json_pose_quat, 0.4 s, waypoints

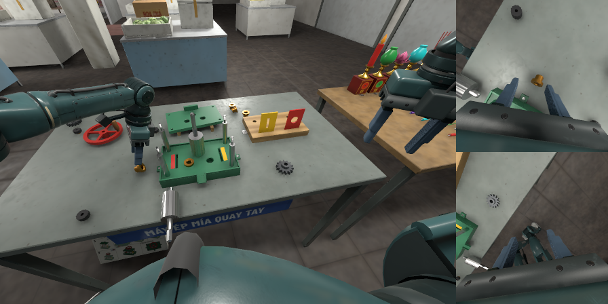R 299 -379 1077, -1 0 -100, -62 -79 1, 60. L 558 195 895, -13 33 -93, 95 31 -3, 55. Base. Head -12 45. Camera 109 -16 1301, 70 -14 -70, -20 -98 0
{"right": {"position": [0.299, -0.379, 1.077], "rotation": [0.002, 0.946, -0.325, -0.006], "gripper": 0.060}, "left": {"position": [0.558, 0.195, 0.895], "rotation": [0.155, -0.578, -0.796, -0.096], "gripper": 0.055}, "base": [0.000, 0.000, 0.000], "head": [-0.202, 0.780]}

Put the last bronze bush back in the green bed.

{"right": {"position": [0.299, -0.379, 1.076]}, "left": {"position": [0.578, 0.189, 0.884], "rotation": [0.111, -0.688, -0.710, -0.105]}}
